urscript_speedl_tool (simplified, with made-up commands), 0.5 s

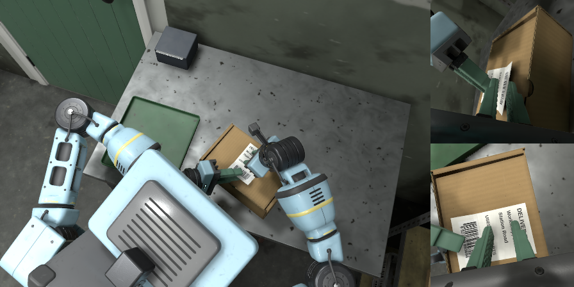R 98 1041 390, -30 91 28, 64 -3 77, 28. L 52 1039 341, 91 35 24, -27 91 -32, 13. Base. Camera 1161, -1 92 39, 100 1 0

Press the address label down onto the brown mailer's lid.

right: speedl(in_tool([0.005, -0.003, -0.011, -0.13, -0.01, -0.06]), a=5)
right: rq_move(191)
left: speedl(in_tool([-0.004, -0.001, -0.038, -0.02, 0.00, -0.01]), a=5)
left: rq_move(223)
set_base([0.000, 0.000, 0.000])
